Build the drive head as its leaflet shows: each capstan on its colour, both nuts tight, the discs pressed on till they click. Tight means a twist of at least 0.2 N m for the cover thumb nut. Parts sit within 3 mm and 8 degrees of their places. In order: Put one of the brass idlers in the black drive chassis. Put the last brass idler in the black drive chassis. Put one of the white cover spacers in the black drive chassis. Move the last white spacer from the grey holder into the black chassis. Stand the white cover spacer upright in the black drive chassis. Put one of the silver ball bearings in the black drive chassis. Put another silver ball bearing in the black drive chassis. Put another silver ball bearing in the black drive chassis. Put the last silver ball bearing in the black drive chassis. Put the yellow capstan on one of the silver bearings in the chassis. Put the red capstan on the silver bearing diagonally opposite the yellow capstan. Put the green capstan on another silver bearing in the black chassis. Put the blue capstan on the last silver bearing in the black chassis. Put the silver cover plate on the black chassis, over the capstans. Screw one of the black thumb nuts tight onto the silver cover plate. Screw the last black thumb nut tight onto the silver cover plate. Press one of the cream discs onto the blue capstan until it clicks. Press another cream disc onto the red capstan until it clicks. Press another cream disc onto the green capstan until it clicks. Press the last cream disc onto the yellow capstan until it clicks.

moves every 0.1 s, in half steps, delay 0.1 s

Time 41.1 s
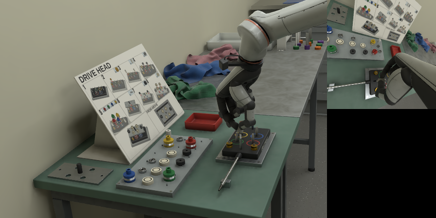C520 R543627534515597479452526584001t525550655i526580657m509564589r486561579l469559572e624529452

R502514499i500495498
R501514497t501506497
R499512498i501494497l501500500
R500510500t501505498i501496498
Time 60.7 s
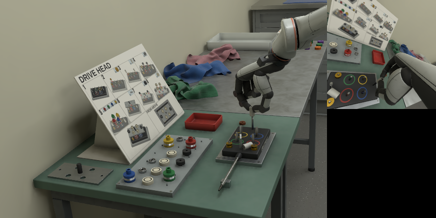C520 R557627567497600502443497582001t525550654i526581657m509564589r485560580l469559572e622529453

R500512500
R500512500
R500510500
R500510500
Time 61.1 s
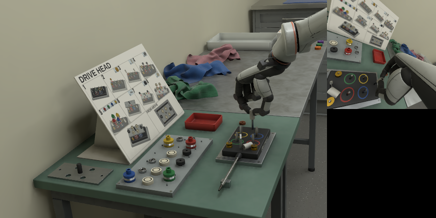C520 R557629567497600502443497582001t525550654i526580656m509564589r485560580l469559572e622529453

R500512500
R500512500
R500510500
R500510500
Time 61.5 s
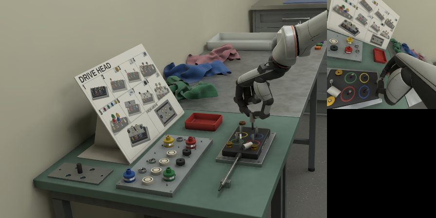C520 R557632567497600502443497582001t525550654i526580656m509564589r485560580l469559572e621529454

R500512500
R500512500
R500510500
R500510500
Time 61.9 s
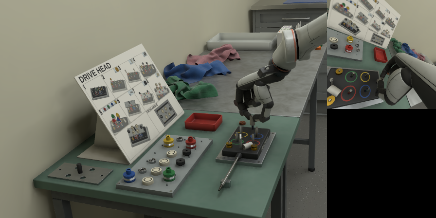C520 R557634567497600502443497582001t525550654i526580656m509564589r485560580l469559572e621529455

R500510500
R500512500
R500512500
R498512501
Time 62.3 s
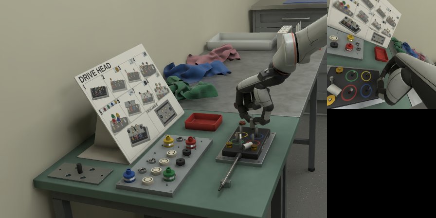C520 R558637566497600502443497582001t525550654i526580656m509564589r485560580l469559572e620529456

R500508500
R500504500
hold
hold
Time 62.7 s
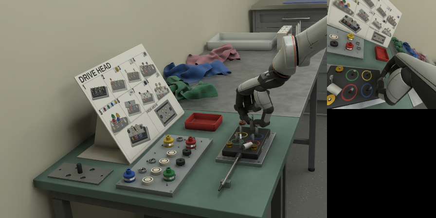C520 R557638567497600502443497582002t525549654i526580656m509564589r485560580l469559572e620529457

R500502500t500504499i501496498
R500500500t500501500i500499500
Rt500499500i500501500
R500498500t500499500i500502500
R500490500t500498500i500502500
R501480497t500498500i500503500
R497468488502502499500t500496500i499503500
R491460475504504495500t500497500i499505500m500499503r500499502l500499502
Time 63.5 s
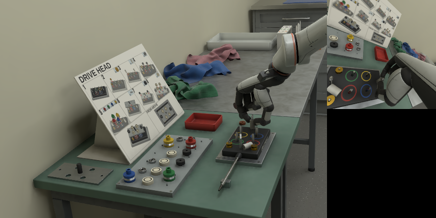C520 R557636567497600502443497582006t524546654i526583657m509564589r485560580l469559572e621529456

R485468457504506491500t500500501m500498509l501498505
R479482445506506487500t500501500m500497511r500498509l502496506
R477490437508508486500m500498510r500499506l501498507
R476496435508508486500m500500507r500499504
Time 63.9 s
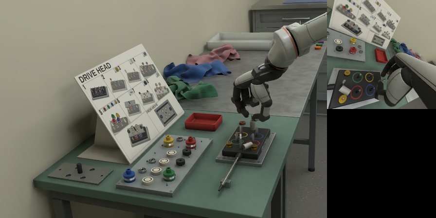C520 R555630558503600505446497584009t524545655i525588657m509562597r486559584l469557576e625529447

R476502435507508484500m500500503r500500503l500501504
R473510432507508484500m500501503l501500502
R473520427508508483500r500500503l501500502
R476528435507508484500r500500503l501500502
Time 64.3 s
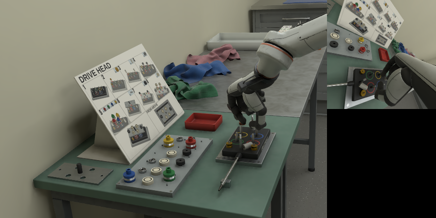C520 R550630544514598512452497588009t524545654i525588657m509561603r486558590l469556582e632530444

R481526455505506490500l501500502
R490520473501502494500r500499502
R497512488498500497500
Rr500499501
